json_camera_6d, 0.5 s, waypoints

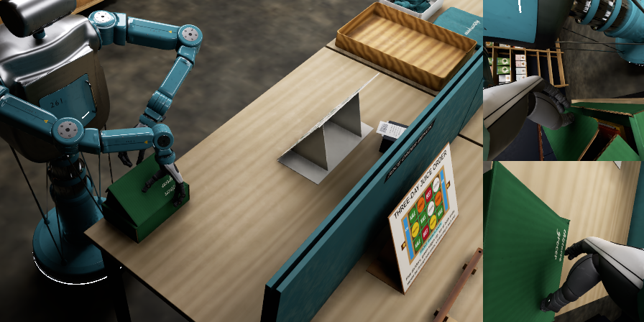R -271 115 1824, -52 81 26, 81 38 45, 96, tips 16 -10 123, 22 106 124, 4 107 125. L -368 6 1878, 8 99 11, 99 -9 9, 13, tips 17 -34 124, 21 -62 125, 4 -62 125. Base. Camera 2300, 4 -70 -71
{"right": {"position": [-0.271, 0.115, 1.824], "rotation": [-0.268, -0.441, 0.856, 0.810, 0.378, 0.448], "gripper": 0.096, "thumb": [0.016, -0.010, 0.123], "index": [0.022, 0.106, 0.124], "middle": [0.004, 0.107, 0.125]}, "left": {"position": [-0.368, 0.006, 1.878], "rotation": [-0.100, -0.099, 0.990, 0.992, -0.087, 0.091], "gripper": 0.013, "thumb": [0.017, -0.034, 0.124], "index": [0.021, -0.062, 0.125], "middle": [0.004, -0.062, 0.125]}, "base": [0.000, 0.000, 0.000]}

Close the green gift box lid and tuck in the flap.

{"right": {"position": [-0.273, 0.118, 1.832], "rotation": [-0.070, -0.568, 0.820, 0.848, 0.400, 0.348], "gripper": 0.096, "thumb": [0.019, -0.008, 0.123], "index": [0.022, 0.105, 0.125], "middle": [0.004, 0.107, 0.125]}, "left": {"position": [-0.359, 0.027, 1.888], "rotation": [-0.099, -0.096, 0.990, 0.992, -0.089, 0.091], "gripper": 0.019, "thumb": [0.014, -0.027, 0.125], "index": [0.021, -0.061, 0.125], "middle": [0.004, -0.062, 0.125]}, "base": [0.000, 0.000, 0.000]}
